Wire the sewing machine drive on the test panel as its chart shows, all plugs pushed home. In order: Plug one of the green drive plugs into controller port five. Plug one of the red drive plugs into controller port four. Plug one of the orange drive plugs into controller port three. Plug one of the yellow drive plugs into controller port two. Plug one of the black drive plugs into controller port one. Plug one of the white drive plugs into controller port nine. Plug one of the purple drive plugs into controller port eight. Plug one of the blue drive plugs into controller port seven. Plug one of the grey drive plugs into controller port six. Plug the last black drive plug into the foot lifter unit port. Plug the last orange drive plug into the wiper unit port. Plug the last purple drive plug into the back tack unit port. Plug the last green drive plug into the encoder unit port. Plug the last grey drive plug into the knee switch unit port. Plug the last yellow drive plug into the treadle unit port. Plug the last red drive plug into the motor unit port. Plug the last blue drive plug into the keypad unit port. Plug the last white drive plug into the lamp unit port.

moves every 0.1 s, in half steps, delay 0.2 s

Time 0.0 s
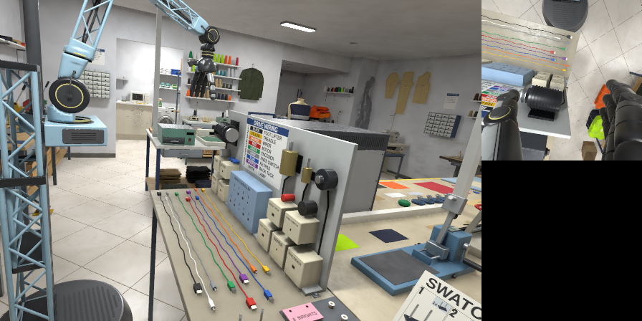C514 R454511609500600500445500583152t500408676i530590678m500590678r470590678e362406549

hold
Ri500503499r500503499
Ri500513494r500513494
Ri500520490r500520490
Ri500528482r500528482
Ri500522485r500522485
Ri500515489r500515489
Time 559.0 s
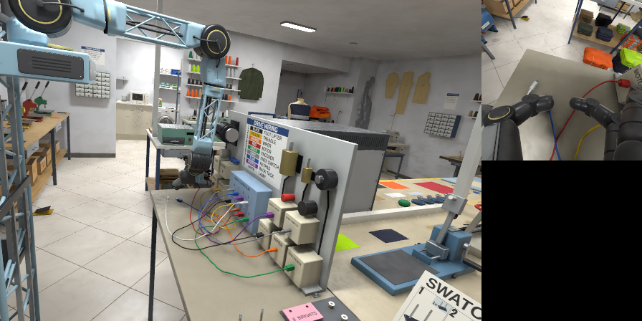C514 R443626576468568566582485556026t500475658i530622659m500523660r470624657e467463521

R493526490500482500500
R495516493500490500500
hold
hold
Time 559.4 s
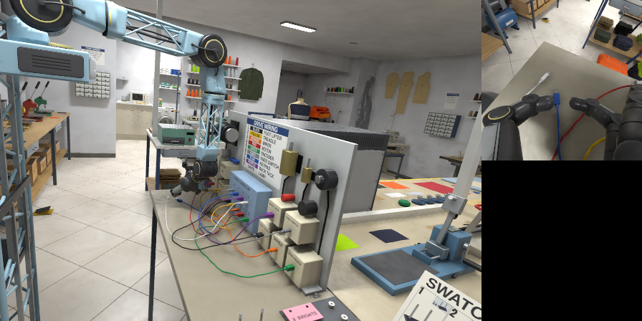C514 R441633574456567560571486568026t500475658i530622659m500523660r470624657e464471525

hold
hold
R498512504
R496528505
R495540506
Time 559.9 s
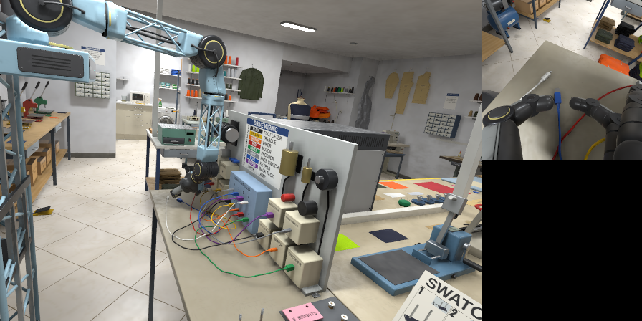C514 R441633573456568559571486569026t500475658i530622659m500523660r470624657e464472525

R496540505
R497534502
R497528500
R500516500
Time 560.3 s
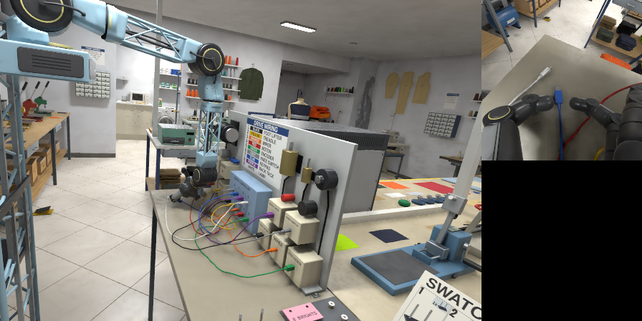C514 R440641575456567559571486569026t500475658i530622659m500523660r470624657e463478526

hold
hold
hold
Rt500503500i500503497m500496500
Rt500505500m500495500
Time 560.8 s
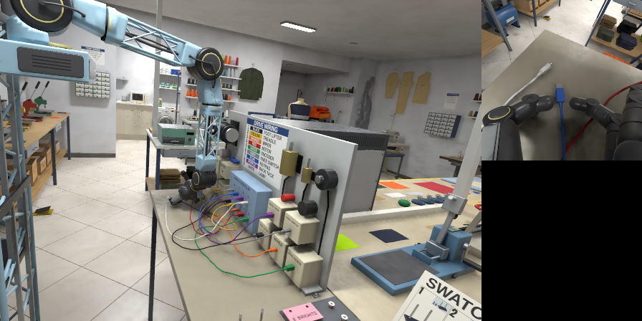C514 R440644575456567559571486569026t500475658i530622659m500523660r470624657e462482526

R500498500m500495500
Rt500504500i500503497m500495500
Rt500503500m500495500
Rt500503500m500495500
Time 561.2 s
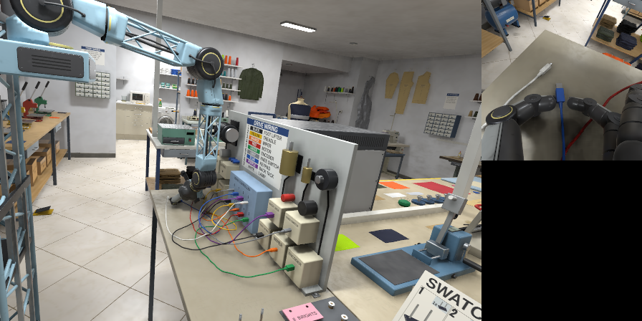C514 R440644575456568559571486569017t500479658i530621660m500519660r470624657e462482526

Rt500504500m500495500
Rt500504500m500495500
Rt500503498i500503497m500494497
Rt500503498i500502498m500493497r500497503
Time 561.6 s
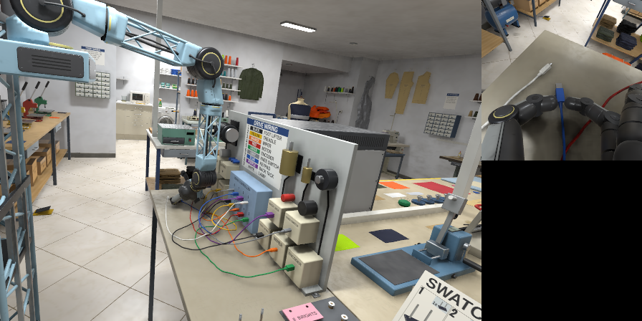C514 R440644575456568559571486569010t500481659i530621660m500514661r470624657e462482526

Ri500501499m500493496r500495504
Rt500504498i500501499r500494505
Rr500497502
Rr500498502
hold
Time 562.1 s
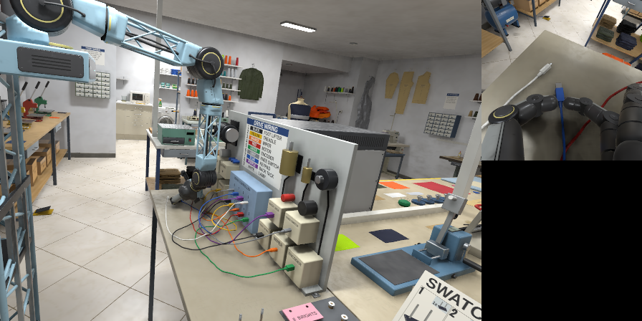C514 R440643575456568559571486569008t500481659i530618663m500513660r470619662e463482526

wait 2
Ri500502498r500501499
R499496498
R499490498
R500480500r500499500
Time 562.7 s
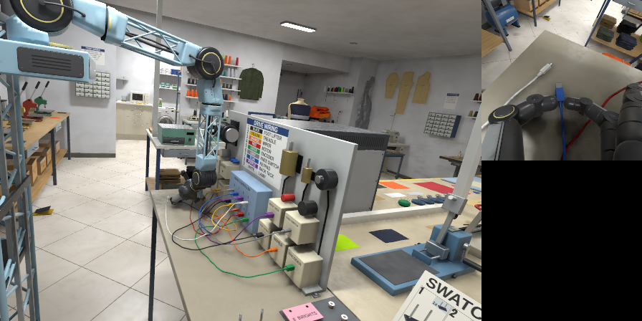C514 R440643575456568559571486569008t500481659i530618663m500513660r470618663e463482526

R501470502
R501462502t500505497i500504497m500492496r500497502
R500460500
R500466500t500506497i500503498m500491496r500497502
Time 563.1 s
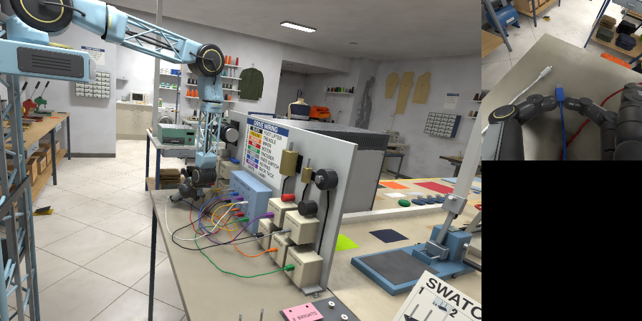C514 R440640574456568559571486569008t500481659i530616665m500513660r470617663e463478526

R500476500t500506496m500490495r500497502
R500486500
Rt500507496i500499501m500489494r500498502
R500496500t500508495m500488493r500498502
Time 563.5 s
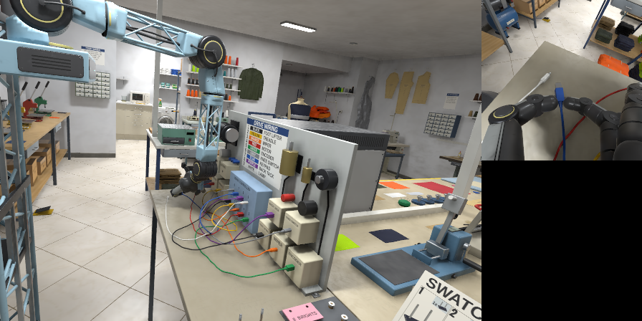C514 R440633575456568559571486569008t500481659i530618663m500513660r470614665e463471526

hold
Rt500509495i500498501m500486492r500497502
R500500500500502500500
R503496500500506500500
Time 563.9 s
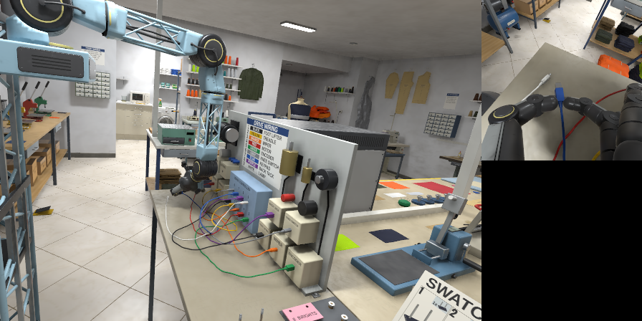C514 R440632574456568559571486569008t500481658i530618663m500513660r470612667e463471526

R506488501500512500500t500510494i500495503m500484491r500498501
R511478502500522500500t500511494i500493505r500497502
R512472504500530500500t500511493i500492505m500483490
R515468504500538500500
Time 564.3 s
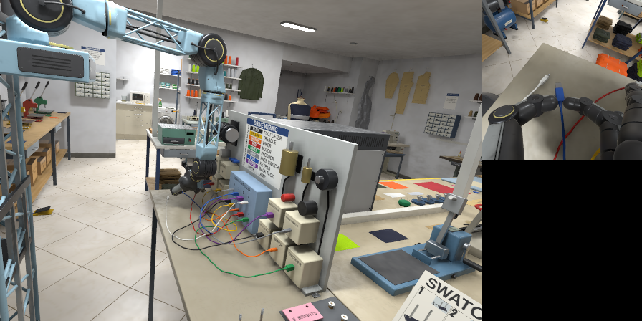C514 R441631575458568561574486566008t500481659i530615665m500512660r470610668e464470525

R516464506502540499500t500512493i500496502m500482489r500498501
R516464506502540499500
R516464506500540500500t500513492i500498501m500480488r500497501
R515464507500542500500
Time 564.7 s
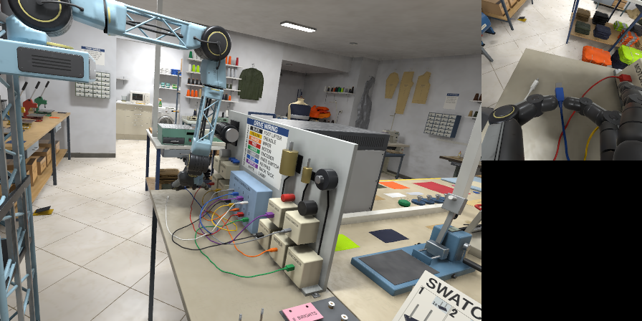C514 R444625576474567569588486546008t500481659i530607670m500512660r470608670e468464518

R515466507500542500500t500514492i500498502m500479487r500498501
R515468507502542499500
R516472506502542499500t500515490i500497502m500478485r500498502
R513476505502542499500
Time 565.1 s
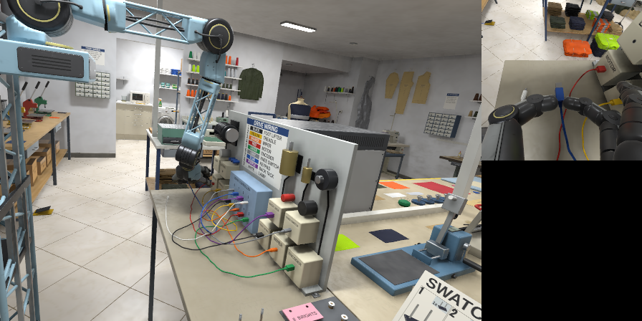C514 R448618577495568574597486520008t500481659i530605671m500512660r470604671e470458516

R513480505500540500500t500516490m500477484r500497502e486490525
R513484505499540498500i500498501m500476484r500497501e480496534
R513486508500542497500
R512488506500542497500t500517489i500497501m500475483r500498501
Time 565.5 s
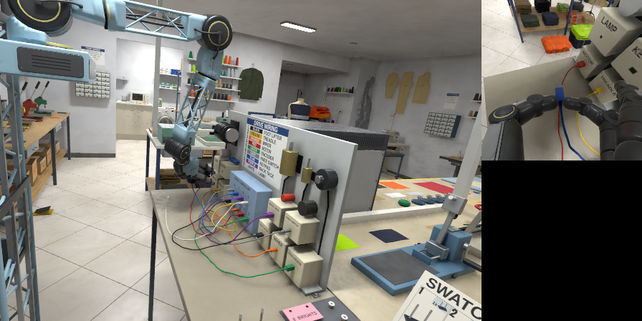C514 R451613578516567572599486491008t500481659i530602673m500512660r470603673e468455518

R512488506500542500500
R513488508500542500500t500518488i500497501m500474481r500497501
R513488508500542497500
R511488509500542497500t500519487i500498501m500473480r500497501
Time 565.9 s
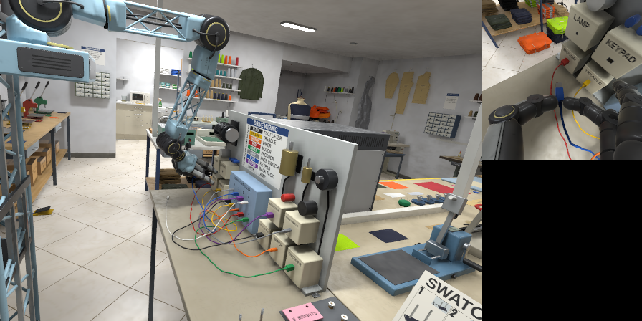C514 R454610579536567565592486464008t500481659i530599674m500512660r470600674e465454523

R511488509502542499500e480502531
R513488508500542500500i500497502m500472480r500498501
R513488508499542498500
R512486511499542498500
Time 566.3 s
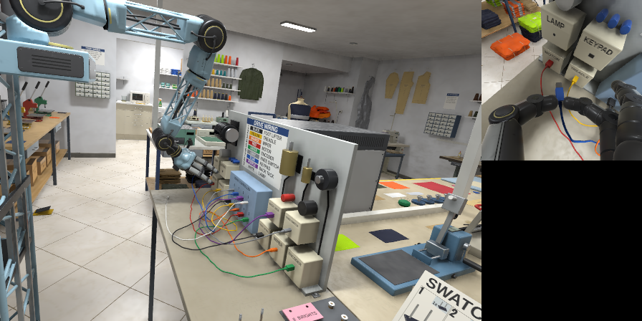C514 R457608580553567552578486439008t500482659i530597675m500512660r470597675e462455528

R515488511499542498500
R516488513500540497500
R519488513500540497500
R525490514500538500500
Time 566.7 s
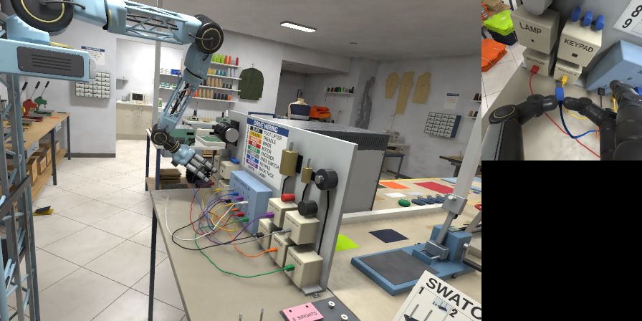C514 R460606581565567534557486419008t500481659i530595676m500512660r470596675e459455532

R536494516500534500500
R548498520500528500500
R555500523499522498500
R548498523500512500500
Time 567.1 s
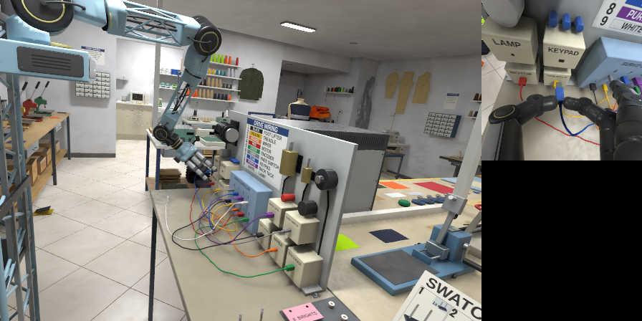C514 R466604584572567517534486407008t500481659i530595676m500512660r470595675e457456535

R534498518500504500500
R520498508
hold
hold
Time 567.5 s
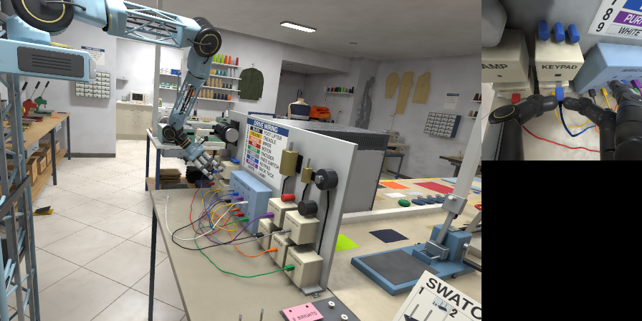C514 R475604588574567509525485404008t500481659i530595676m500512660r470595675e458457534

hold
R504498499503498500500
R507498500504496502500
R512498499504494502500
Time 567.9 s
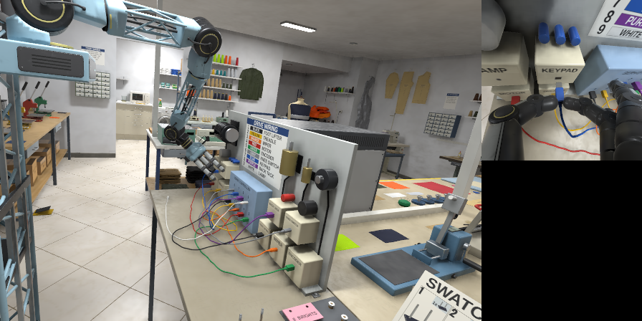C514 R476604588574567509525485404008t500481659i530595676m500512660r470595675e458457534

R511500502504494502500
R509500503
R509500503
R508500501
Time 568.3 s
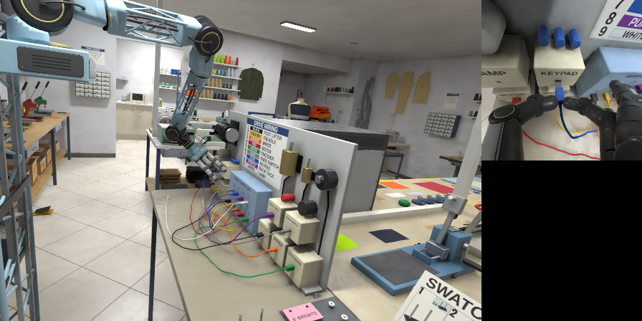C514 R478603588573567513528488405008t500481659i530595676m500512660r470595675e459456532

R507500503
hold
hold
hold
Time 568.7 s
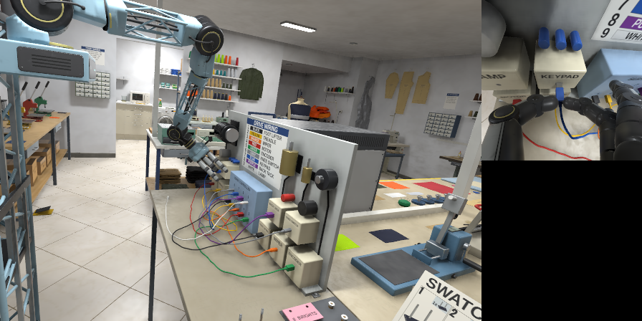C514 R479604589573567514529489405007t500482659i530595676m500512660r470595675e460456531

R504500499
R506500501498502501500
R506500501497504500500
R506498501497504500500
R506500501497504500500
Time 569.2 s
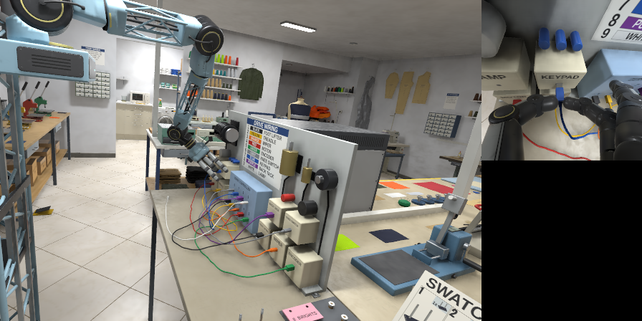C514 R479603589572568513528488405007t500482659i530595676m500512661r470595675e460456531

R507500500497504500500
R508500501497504500500
R508500501497504500500
R508500501496504501500
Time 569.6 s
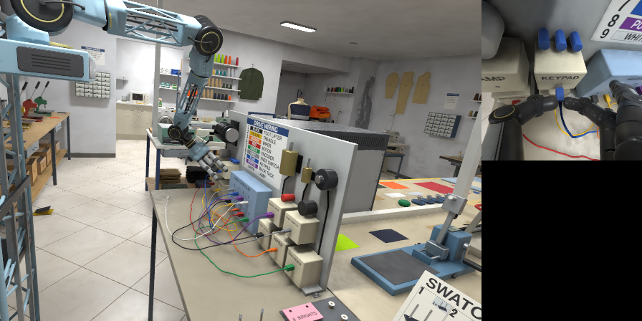C514 R479603590573568510526487404007t500482659i530595676m500512661r470595675e459456533

R507500500
R507498500497504500500
R508500501497504500500
R512500504
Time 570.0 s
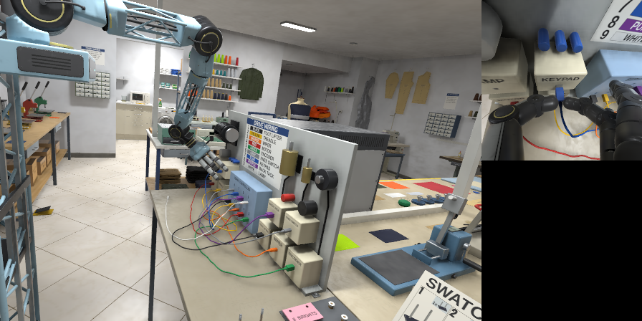C514 R480603590573568508525485404007t500482658i530595676m500512661r470595675e458456533

R517498503
R519496503
R523498506
R523500506
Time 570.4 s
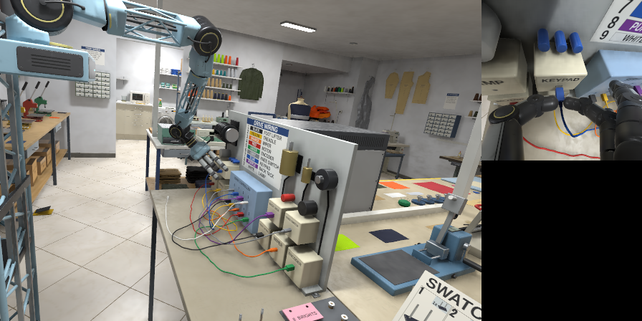C514 R480603590573569506523483404007t500482658i530595676m500513661r470595675e458456534

R525502504
R525502504
R522504504
R517504503
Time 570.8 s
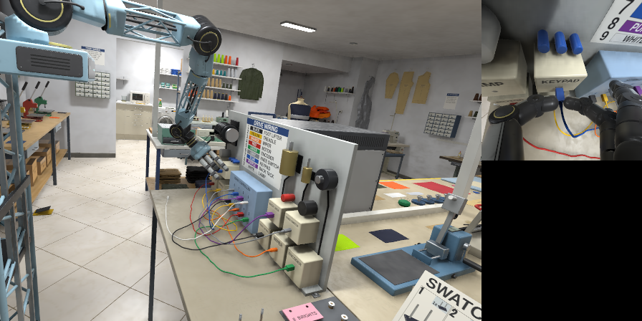C514 R481603590572569506523483404008t500482658i530595676m500513661r470595675e458456534

hold
R511502502
R507500500
R502500499
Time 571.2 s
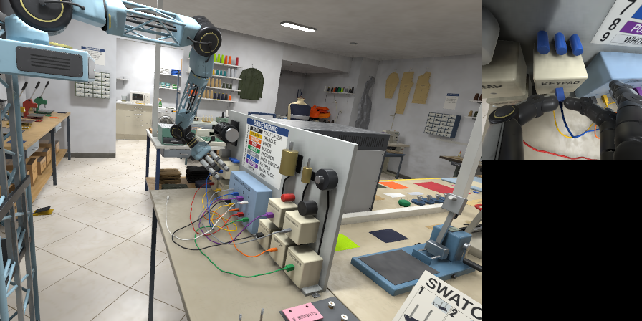C514 R482603591573568506523483404008t500482658i530595676m500513661r470595675e458457534

R498500497
R498500497
hold
hold
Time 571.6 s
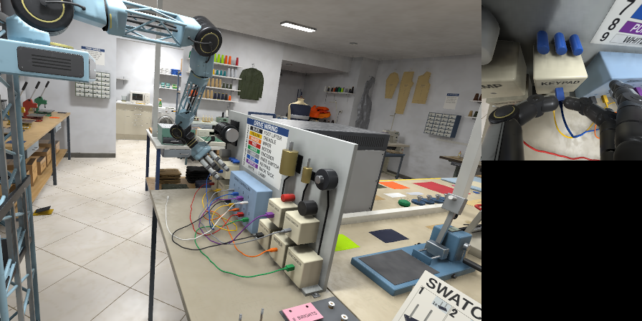C514 R482603590573568506523483404007t500482658i530595676m500513661r470595675e458457534

Rt500510494m500484490
Rt500500499m500499500
Rt500499500m500501500
Rt500499500
Rt500498500m500502500
Ri500502499m500503500r500502499
Rt500495500i500505497m500506500r500505498
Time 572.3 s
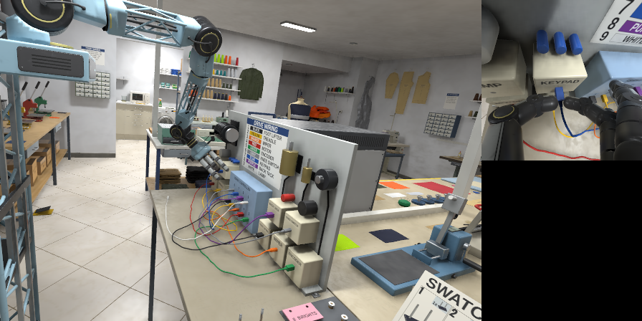C514 R481603590573568505523483404009t500481658i530595676m500513661r470595675e458457534

Rt500493500i500517491m500509499r500515492
Rt500495500i500519489m500507499r500517490
Rt500498500i500519488m500504499r500516490
Ri500512491r500513491
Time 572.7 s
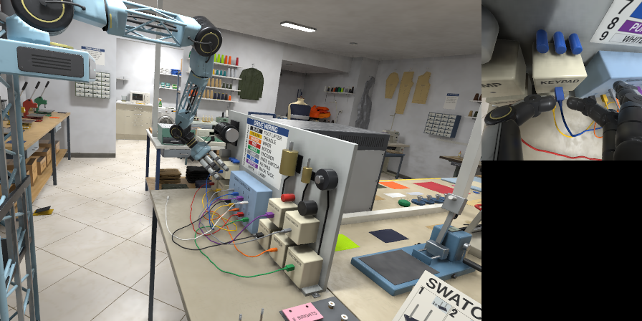C514 R481603590573568505523483404020t500477658i530605671m500520661r470604671e458457534

Ri500510492r500510493
Rr500508494
Ri500504496r500506495
Ri500502498
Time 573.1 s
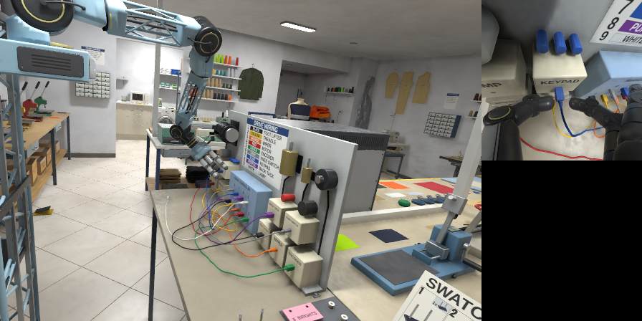C514 R481603590573568505523483404024t500476658i530622660m500522660r470620661e458457534

hold
R494492499i500504496
R489480498
R476464504
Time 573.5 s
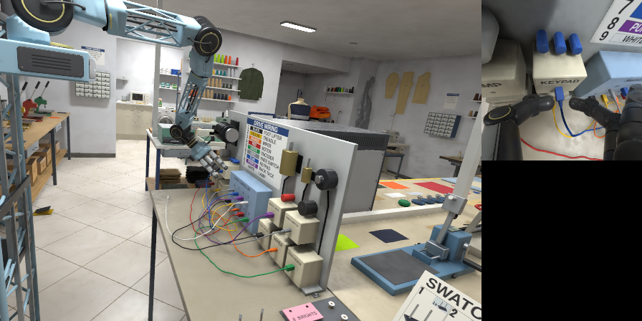C514 R481603590573568505523483404024t500476658i530622660m500522660r470625657e458457534

R463456516
R446448530499498498500
R427444536499494498500
R421450523500484500500
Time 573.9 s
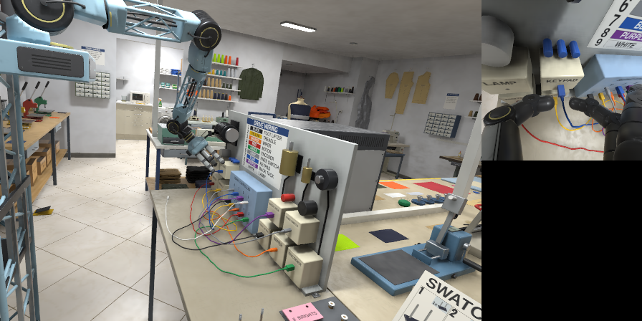C514 R476596592573568506523484404024t500476658i530622660m500522660r470625657e457452535

R423466498500472500500
R434484475502464499500
R442498470502462499500
R450504474502460499500
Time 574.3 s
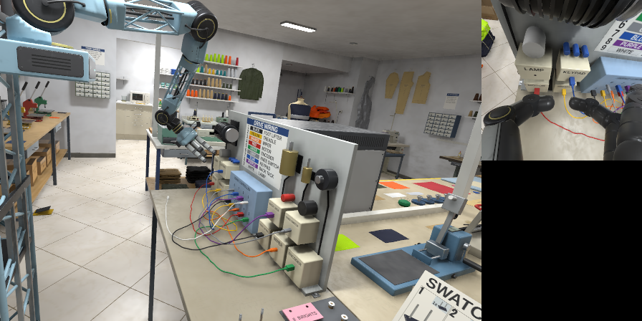C514 R460587595572568516536483408024t500476658i530622660m500522660r470625657e452443539

R456508475502460499500
R458512475502460499500
R461514476502460499500
R461514476503460500500
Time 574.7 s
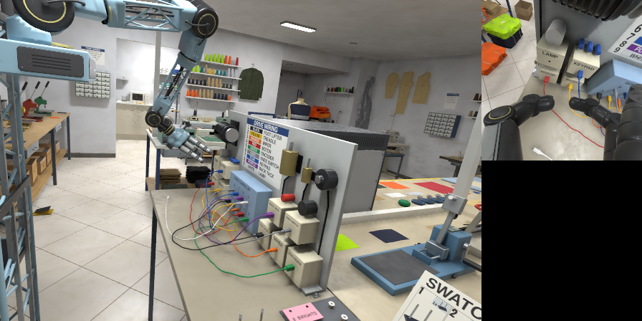C514 R450588590565567536560484421024t500476658i530622660m500522660r470625657e452440538

R460512477503460500500
R460512477503460500500
R462512477503460500500
R462512477503460500500
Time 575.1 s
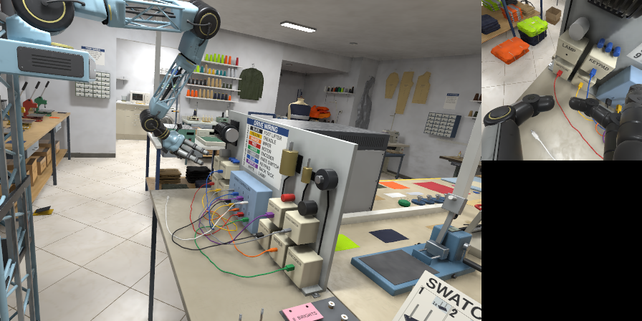C514 R442591586553566553579484441024t500476658i530622660m500522660r470625657e454442535

R462512477503460500500
R464512479503460500500
R464514479503460500500
R462520480503460500500
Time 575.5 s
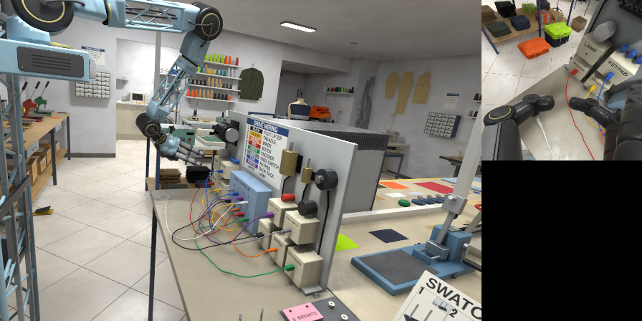C514 R433593582537565566592484465024t500476658i530622660m500522660r470625657e457444533

R464532479503460500500
R469556483501464502500
R476586487502470503500
R484608494501480502500
